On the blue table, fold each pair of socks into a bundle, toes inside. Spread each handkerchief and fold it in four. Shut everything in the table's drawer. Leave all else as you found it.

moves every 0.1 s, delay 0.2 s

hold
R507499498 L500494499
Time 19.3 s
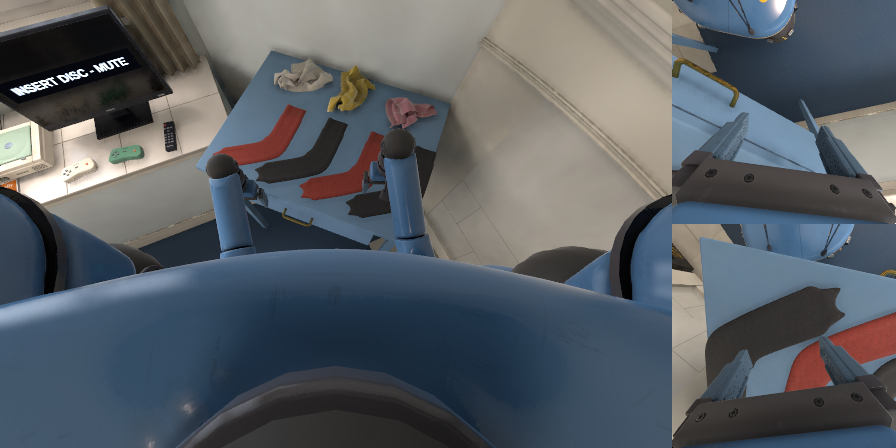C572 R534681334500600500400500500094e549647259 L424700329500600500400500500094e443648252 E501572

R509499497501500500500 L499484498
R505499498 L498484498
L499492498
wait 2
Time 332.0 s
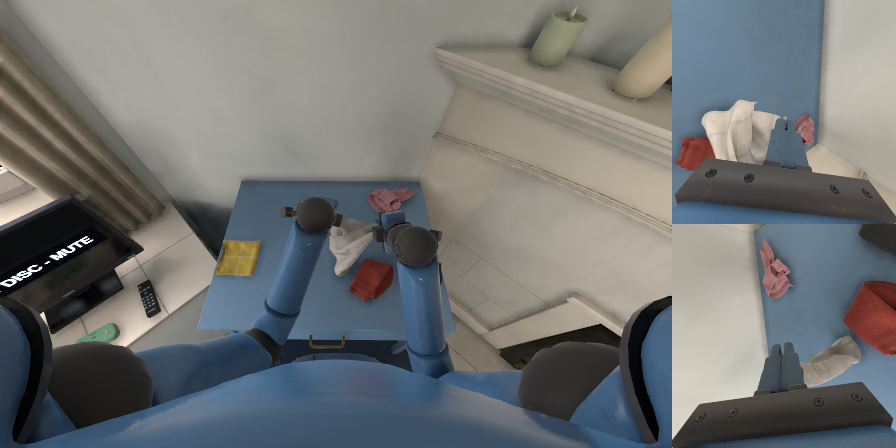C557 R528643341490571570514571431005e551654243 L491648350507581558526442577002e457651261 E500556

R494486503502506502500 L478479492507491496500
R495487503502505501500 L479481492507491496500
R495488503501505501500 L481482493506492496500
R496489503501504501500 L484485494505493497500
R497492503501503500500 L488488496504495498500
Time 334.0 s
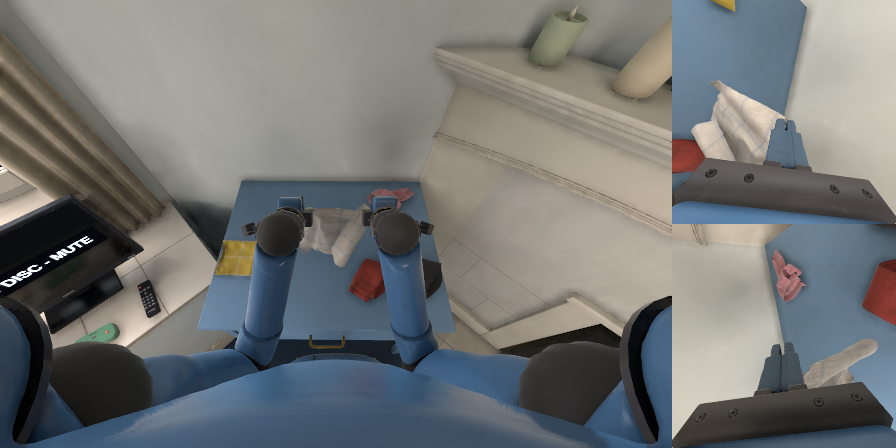C557 R524632345499567574501574433005e546653254 L473632344499567574499426567002e451653253 E500556

hold
hold
hold
hold
hold
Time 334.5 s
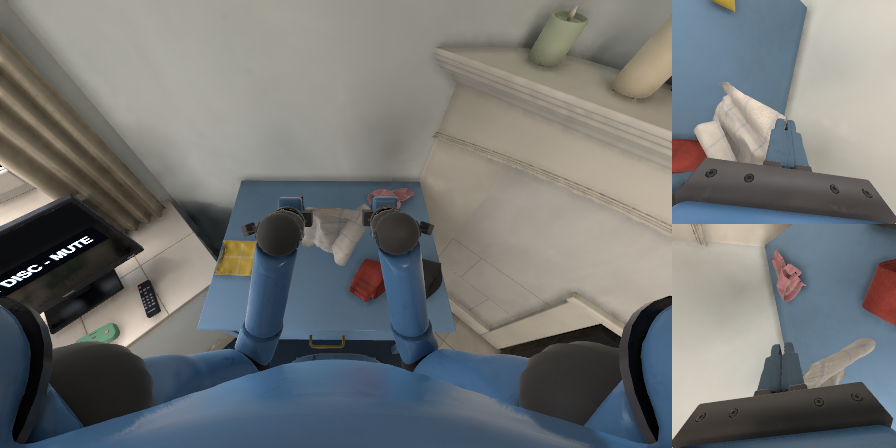C557 R524632345499567574501574433005e546653254 L473632344499567574499426567002e451653253 E500556

hold
hold
hold
R500499500500498497500
R501499500500496494500
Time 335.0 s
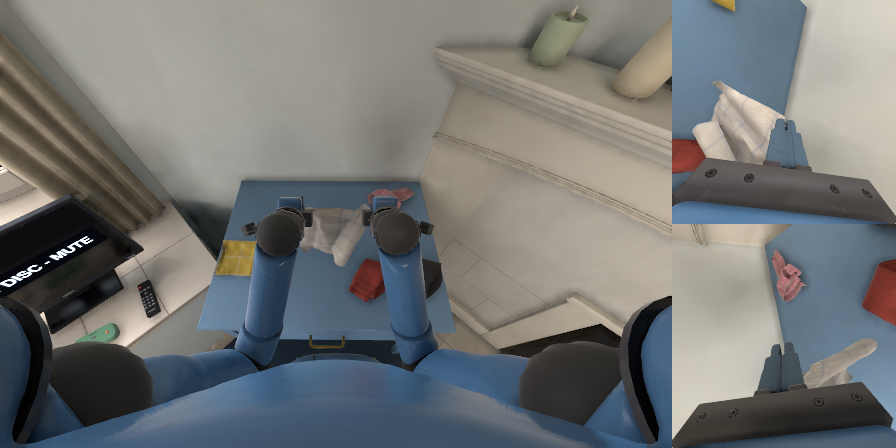C557 R524632345499567574501574433005e546653254 L473632344499567574499426567002e451653253 E500556

R501500500500494491500
R501500500499493490500
R501499500499493489500 L499499501
R501499500499492488500
R501500500499491487500
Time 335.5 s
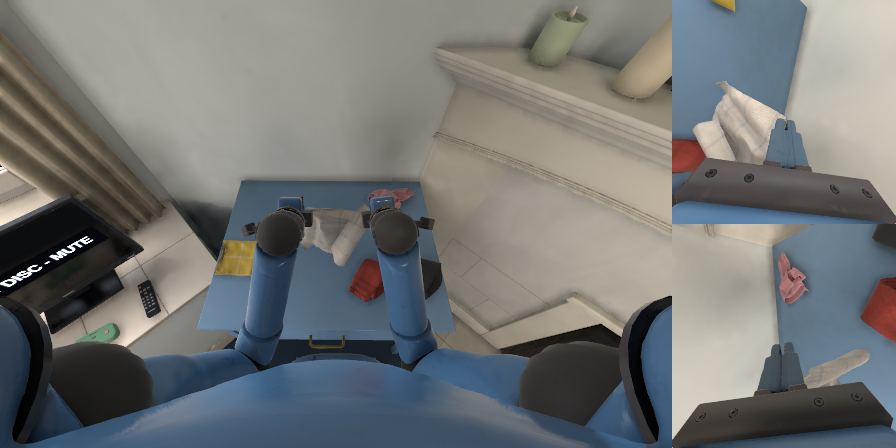C557 R524632345501568573516572433005e545653254 L473632344499567574499426567002e451653253 E500556

R502500500500491486500
R502500500500491486500
R502499500499491486500
R501499500499491485500 L499499500
R501499500499491485500 L499499501
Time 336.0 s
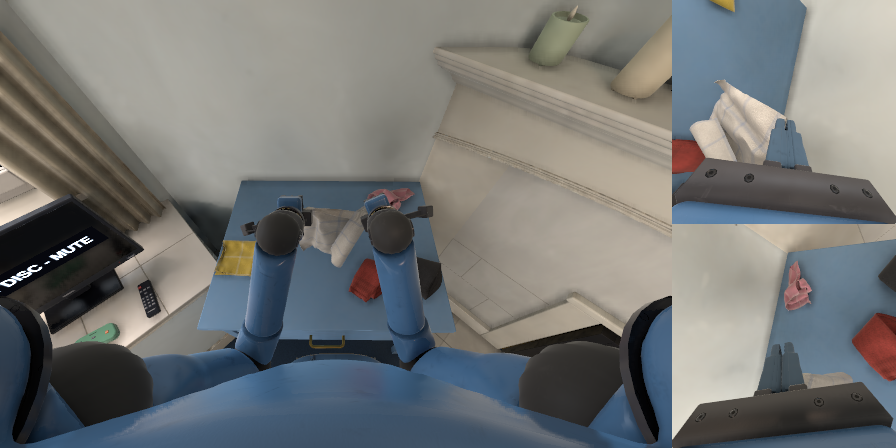C557 R525632345506568574544564437005e545653255 L473631344499567574499426567002e451653253 E500556

R501500500499491486500
R502499500499491487500
R502499500499491487500
R501499500500492488500
R501500500500493489500 L499500500
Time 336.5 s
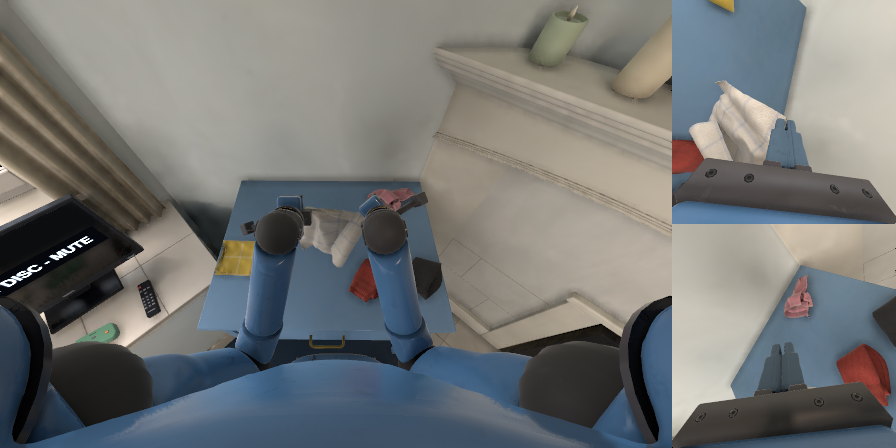C557 R526631345512566574570548446005e544652255 L473631344499567574499426567002e451653254 E500556

R501500500499493490500 L499500501
R501499500499494492500
R501499500500496494500 L500499500
R500499500500498496500
R500500500
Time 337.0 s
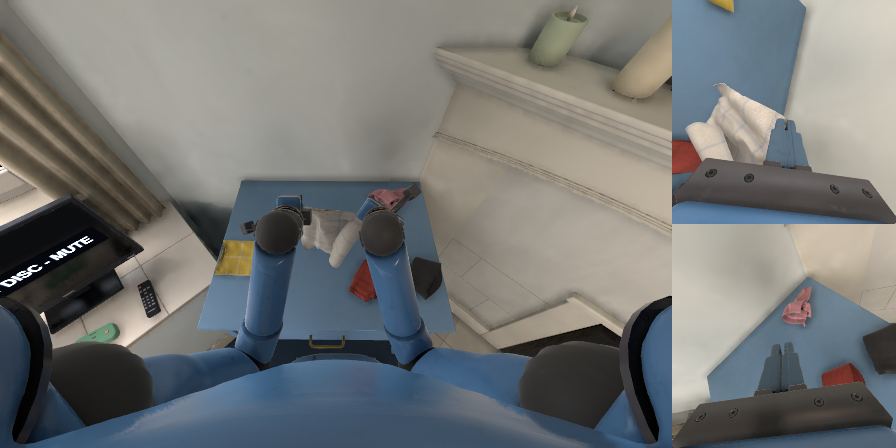C557 R526631345514565575584532456005e544653254 L472631345499567574499426567002e451653254 E500556

hold
hold
hold
hold
hold
